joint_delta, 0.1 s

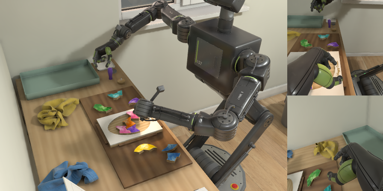R joints 84 105 -95 121 75 -20 77, 440 -395 170, 44 65 -61, 83 -56 0, 23, tips 15 20 124, 15 74 126, 6 43 74, -10 40 66, -21 39 60. L joints 73 25 -81 83 123 -72 -22, 383 -18 92, -61 -6 -79, -11 99 0, 21, tips 15 -22 124, 15 -72 125, 6 -44 75, -10 -40 66, -21 -40 59. Torso joints 348. Base. Camera 1010 867 953, -45 -68 -58, -84 55 0

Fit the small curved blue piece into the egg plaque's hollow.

R500500501500502499499501t500500500i500500500m500500500l500500500 L492572512513519475476499t500500500i500500500m500500500r500499500l500500500 B500500500
